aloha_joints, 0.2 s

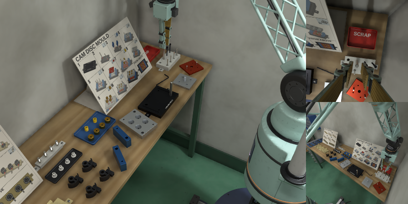R joints 27 47 98 0 36 -26, 758 -368 129, 0 0 -100, -1 -100 0, 28. Torso joints 162. Camera 54 994 1122, 36 -64 -68, -87 -50 1
[0.468, 0.814, 1.704, 0.000, 0.621, -0.461, 0.16, 0.162]

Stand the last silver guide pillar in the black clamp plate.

[0.468, 0.837, 1.709, 0.000, 0.593, -0.460, 0.16, 0.162]
